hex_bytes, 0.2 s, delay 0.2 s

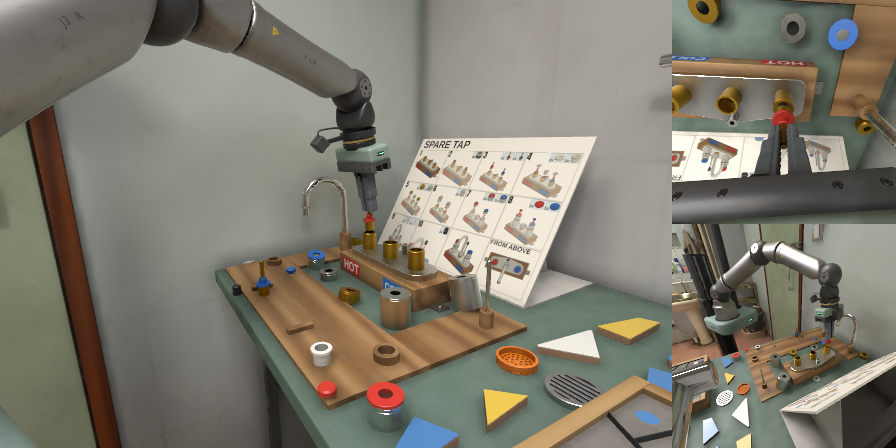R 62 142 764, 14 99 10, -58 0 81, 6. Base. Camera 285, -1 23 97, 100 4 0

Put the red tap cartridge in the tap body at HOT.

811800852800800800FFF800800800
